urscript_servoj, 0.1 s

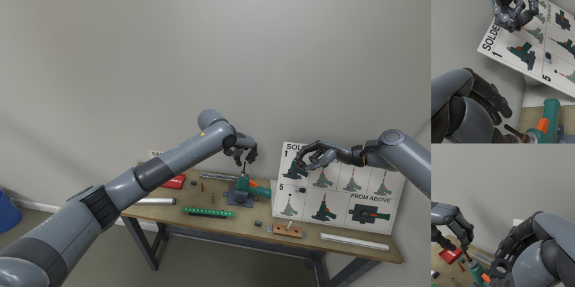R joints 38 59 -31 85 119 -56 6, 623 -185 264, -30 76 -58, 93 36 0, 23, tips 16 27 123, 25 67 124, 6 66 124, -14 43 56. L joints 48 30 -41 91 56 -64 -3, 643 3 221, 5 -6 -100, -58 81 -8, 22, tips 16 -27 124, 25 -66 125, 6 -66 125, -13 -40 66. Torso joints 702. Base. Camera 134 15 708, 76 14 -63, 18 -98 0
servoj([0.6678, 1.0373, -0.5493, 1.4813, 2.0821, -0.9766, 0.1004]) # right
rq_move(195) # right
set_thumb([0.016, 0.027, 0.123]) # right
set_index([0.025, 0.067, 0.124]) # right
set_middle([0.006, 0.066, 0.124]) # right
set_ring([-0.014, 0.043, 0.056]) # right
servoj([0.8303, 0.5254, -0.7193, 1.5933, 0.9838, -1.1110, -0.0502]) # left
rq_move(196) # left
set_thumb([0.016, -0.027, 0.124]) # left
set_index([0.025, -0.066, 0.125]) # left
set_middle([0.006, -0.066, 0.125]) # left
set_ring([-0.013, -0.040, 0.066]) # left
set_torso([0.702])
set_base([0.000, 0.000, 0.0000])

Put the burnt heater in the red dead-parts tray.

rq_move(235) # right
set_thumb([0.017, 0.042, 0.119]) # right
set_index([0.025, 0.059, 0.122]) # right
set_middle([0.006, 0.058, 0.120]) # right
set_ring([-0.013, 0.043, 0.056]) # right
servoj([0.8179, 0.5204, -0.7266, 1.5824, 0.9761, -1.0935, -0.0596]) # left
rq_move(212) # left
set_thumb([0.017, -0.032, 0.123]) # left
set_index([0.025, -0.063, 0.124]) # left
set_middle([0.006, -0.064, 0.124]) # left
set_ring([-0.013, -0.040, 0.065]) # left
set_base([0.000, 0.000, -0.0004])
